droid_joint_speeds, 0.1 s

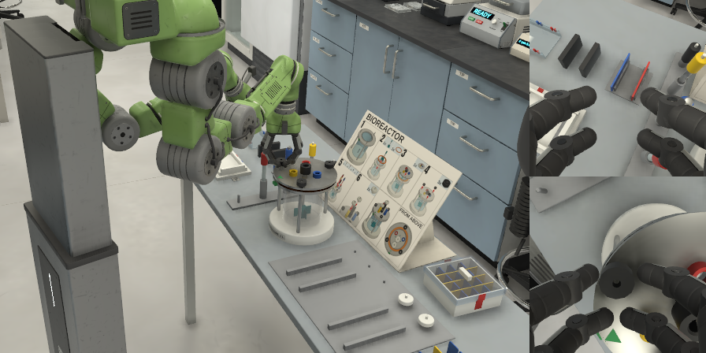R joints -30 -1 79 22 44 -125 107, 493 38 192, 0 -1 -100, 84 -55 0, 28, tips 18 -21 147, 18 23 146, -18 9 142, -18 -11 143. L joints -3 -37 64 91 16 -93 134, 535 225 247, 64 17 -75, 25 -97 0, 32, tips 18 24 147, 18 -24 147, -18 -25 147, -18 24 147. Torso joints 792. Base. Camera -481 -1223 1033, 51 71 -49, 82 -57 3

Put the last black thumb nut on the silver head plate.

[0.02, 0.14, -0.35, 0.31, 0.07, -0.13, -2.10, 0.75, 0.000, 0.000, 0.000, 0.000, 0.000, 0.000, 0.000, 0.018, 0.012, 0.000, -0.015, 0.003, 0.00, -0.02, 0.03, -0.03, -0.01, 0.04, -0.01, 0.74, 0.000, 0.000, 0.000, 0.000, 0.000, 0.000, 0.000, 0.000, 0.000, 0.000, 0.000, 0.000, 0.005, 0.000, 0.000, 0.00]
